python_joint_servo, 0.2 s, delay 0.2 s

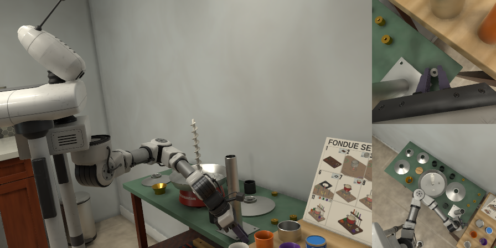R joints -52 86 105 131 134 70 -73, 696 -112 18, 52 -14 -84, -26 -97 0, 18. Torso joints 564. Base. Camera 344 -1229 652, 17 97 -19, 97 -19 -11
arm.servo_j([-0.913, 1.495, 1.835, 2.283, 2.346, 1.214, -1.274])
arm.gripper.move(0.018)
torso.move(0.564)
base.move(0.000, 0.000, 0.000)

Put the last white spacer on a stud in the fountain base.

arm.servo_j([-0.944, 1.368, 1.750, 2.292, 2.351, 1.332, -1.166])
arm.gripper.move(0.000)
